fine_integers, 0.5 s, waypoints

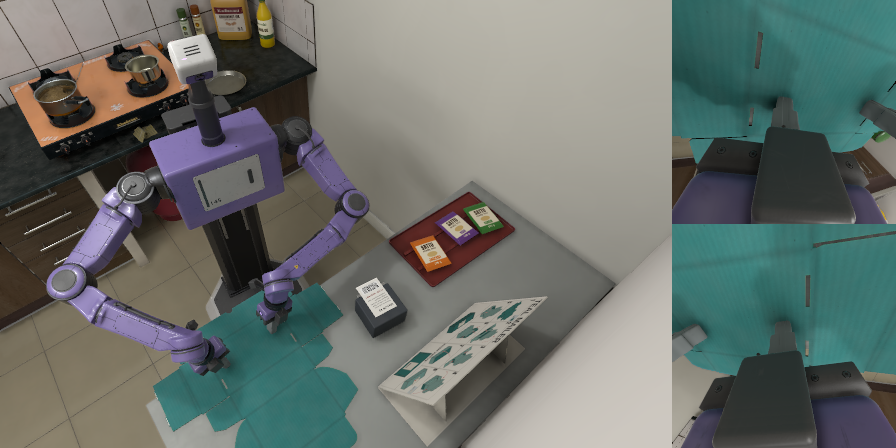R 498 -225 15, -2 26 -97, 18 -95 -26, 0. L 468 -61 16, 8 -26 -96, 17 -95 27, 0. Base. Camera 1041 -155 1215, -54 31 -78, 50 87 -1
49772,-22501,1546,-28643,-2650,-1,0,46827,-6110,1566,28590,2557,814,0,0,0,0

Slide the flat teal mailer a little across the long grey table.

48262,-22830,255,-28651,-2600,310,0,44129,-6739,173,28672,2518,407,0,-17,0,-4
